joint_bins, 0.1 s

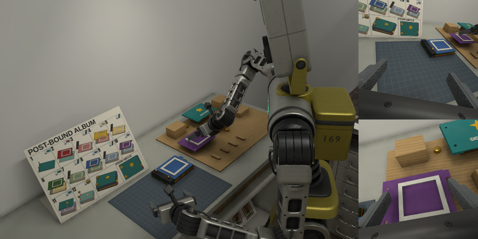R joints 72 67 -119 124 4 -78 -59, 410 -355 70, 65 -40 -64, -52 -85 1, 105. L joints -4 9 11 114 -110 76 -61, 425 147 126, 50 -78 -37, -84 -54 0, 110. Torso joints 465. Base. Camera 134 1005 973, 22 -83 -51, -97 -21 -8

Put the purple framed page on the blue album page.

125 126 128 125 126 129 130 243 128 128 128 128 128 128 128 255 128 128 128 128
